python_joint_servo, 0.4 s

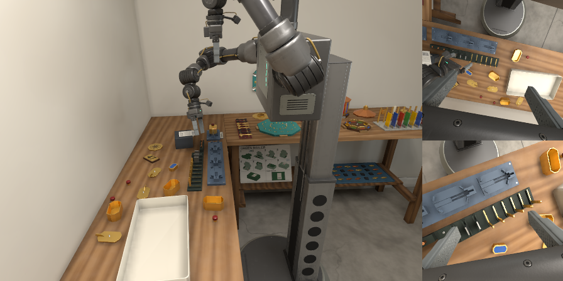R joints 80 46 -100 115 -62 2 164, 410 -214 206, -15 35 -93, 17 93 32, 110. L joints 146 -4 -91 105 -63 51 -149, 311 -60 598, 0 0 -100, 0 100 0, 110. Torso joints 902. Base. Camera 318 1044 762, 2 -90 -43, -100 -1 -4
right.servo_j([1.388, 0.811, -1.746, 2.006, -1.077, 0.042, 2.870])
right.gripper.move(0.110)
left.servo_j([2.543, -0.077, -1.590, 1.828, -1.108, 0.892, -2.593])
left.gripper.move(0.110)
torso.move(0.902)
base.move(0.000, 0.000, 0.000)

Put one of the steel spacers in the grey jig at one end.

right.servo_j([1.572, 0.621, -1.995, 2.022, -1.083, -0.085, 2.962])
left.servo_j([2.538, -0.077, -1.588, 1.833, -1.106, 0.886, -2.588])
torso.move(0.904)
